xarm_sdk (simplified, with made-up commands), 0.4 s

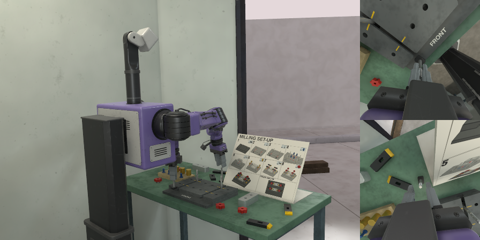R 635 20 103, 20 -3 -98, -17 -99 0, 32. L 314 68 94, 0 1 -100, -87 -48 -1, 9. Base. Camera -788 -1186 613, 67 73 -13, 73 -68 -4
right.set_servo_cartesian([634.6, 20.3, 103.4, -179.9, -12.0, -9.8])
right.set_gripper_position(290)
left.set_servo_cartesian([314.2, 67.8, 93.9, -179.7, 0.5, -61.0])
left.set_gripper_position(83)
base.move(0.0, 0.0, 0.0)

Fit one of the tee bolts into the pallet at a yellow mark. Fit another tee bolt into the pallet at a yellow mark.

right.set_servo_cartesian([634.6, 20.8, 103.4, -179.9, -12.0, -9.8])
left.set_servo_cartesian([310.1, 66.0, 70.0, -180.1, 0.1, -60.9])
left.set_gripper_position(1)
